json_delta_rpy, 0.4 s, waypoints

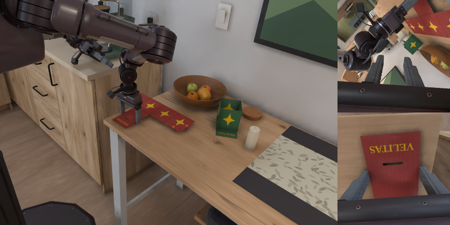R 438 -167 839, 6 0 -100, 11 99 0, 89. L 486 3 1018, -3 -96 -27, 78 14 -61, 35. Base. Camera -316 -830 1515, 71 44 -55, 56 -82 7

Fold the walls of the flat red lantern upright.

{"right": {"position": {"x": -2.8, "y": -15.0, "z": 16.4}, "rotation": {"roll": -1.6, "pitch": -14.1, "yaw": 7.8}, "grip": 0.72}, "left": {"position": {"x": -0.4, "y": -0.2, "z": 0.2}}, "base": {"forward": -0.1, "left": 0.1, "turn_left": 0.0}}
